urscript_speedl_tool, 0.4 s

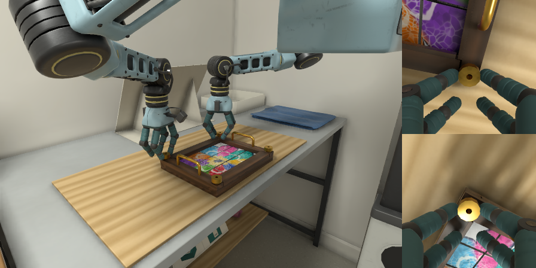R 59 275 764, 0 100 0, 97 0 -25, 21, tips 19 -18 131, 19 19 131, -19 17 130, -19 -16 131. L -118 275 618, 0 100 0, -52 0 -85, 21, tips 19 19 131, 19 -19 131, -19 -17 131, -19 17 130. Base. Camera 332, 0 34 94, 100 1 0

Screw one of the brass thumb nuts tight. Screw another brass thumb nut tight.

speedl(in_tool([0.017, -0.037, 0.001, 0.00, -0.01, 2.11]), a=5) # right
rq_move(248) # right
set_thumb([0.000, 0.036, -0.018]) # right
set_index([0.000, -0.052, -0.026]) # right
set_middle([0.000, -0.053, -0.026]) # right
set_ring([0.000, 0.053, -0.026]) # right
speedl(in_tool([0.015, -0.034, -0.002, -0.01, 0.02, 2.11]), a=5) # left
rq_move(248) # left
set_thumb([-0.002, -0.039, -0.021]) # left
set_index([0.000, 0.061, -0.034]) # left
set_middle([0.000, 0.060, -0.033]) # left
set_ring([0.000, -0.060, -0.032]) # left
set_base([0.000, 0.000, 0.000])
